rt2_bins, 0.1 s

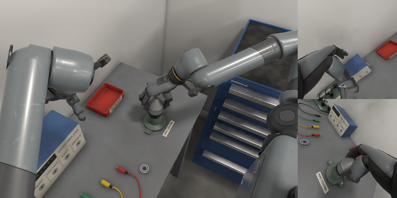R 475 -221 959, 1 0 -100, 84 54 1, 49, tips 16 16 124, 27 81 125, 6 81 125, -13 40 62. L 605 42 1149, 0 0 -100, -100 0 0, 96, tips 17 13 122, 29 -106 123, 6 -107 125, -18 -107 121. Base. Camera 224 247 1633, 33 -55 -77, -85 -53 1

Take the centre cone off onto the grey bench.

0 128 128 128 128 128 128 164 128 128 128 128 128 128 128 128 128 128 128 127 128 128 128 128 128 128 0 128 128 128 128 128 128 128 128 128 128 128 128 128 128 128
